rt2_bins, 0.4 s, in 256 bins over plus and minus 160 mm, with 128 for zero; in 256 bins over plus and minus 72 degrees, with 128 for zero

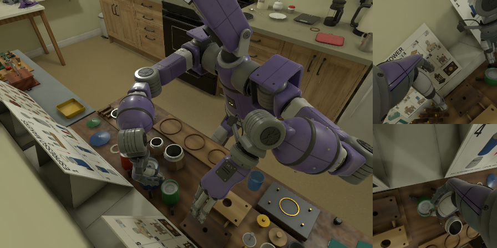R 503 123 147, -60 31 -73, 57 -48 -67, 14, tips 15 32 125, 24 61 125, 7 61 125, -10 40 66. L 458 341 304, 0 0 -100, -100 0 0, 96, tips 15 12 123, 21 -106 124, 4 -106 125, -13 -107 122. Base. Camera 677 525 832, -42 -58 -70, -81 59 0

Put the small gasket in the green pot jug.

0 128 128 129 128 128 128 196 127 120 130 127 138 130 127 122 123 128 128 128 128 128 128 128 128 128 0 128 128 128 128 128 128 128 128 128 128 128 128 128 128 128
